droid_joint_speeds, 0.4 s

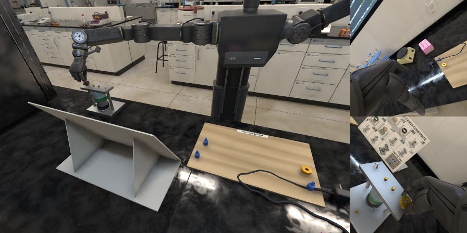R joints 89 103 -89 45 123 -72 -62, 256 -767 1059, 1 1 -100, 100 -2 1, 7, tips -1 24 105, 25 51 105, 6 38 59, -8 34 54, -18 33 48. L joints -6 117 29 121 99 -66 46, 443 290 1239, 0 0 -100, -100 0 0, 81, tips 13 10 103, 18 -89 104, 3 -90 105, -11 -90 102, -24 -88 86. Torso joints 772. Base. Camera 993 -233 1424, -79 -11 -60, -11 99 -5

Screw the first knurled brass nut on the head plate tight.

[0.00, 0.01, 0.00, 0.01, 0.00, 0.00, 0.00, 1.00, 0.012, -0.002, -0.004, -0.012, 0.007, 0.000, 0.000, 0.000, 0.000, 0.000, 0.000, 0.000, 0.000, 0.000, 0.000, 0.00, 0.00, 0.00, 0.00, 0.00, 0.00, 0.00, 0.00, 0.000, 0.000, 0.000, 0.000, 0.000, 0.000, 0.000, 0.000, 0.000, 0.000, 0.000, 0.000, 0.000, 0.000, 0.000, 0.000, 0.000, 0.000, 0.000]
